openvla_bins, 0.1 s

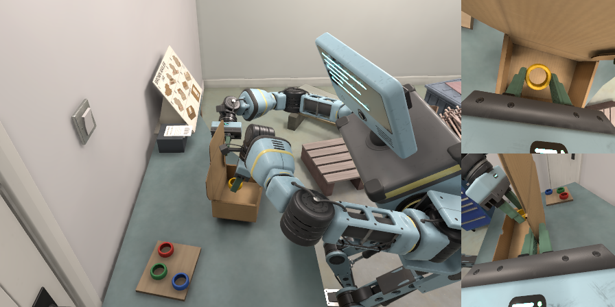R -24 -6 1148, -10 83 -55, -99 -4 12, 6. L 17 97 1070, -32 70 64, 19 -62 77, 45. Base. Camera 864, -2 -78 -63

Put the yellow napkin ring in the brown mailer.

128 128 128 128 128 128 10 130 118 142 128 128 128 85 128 128 128
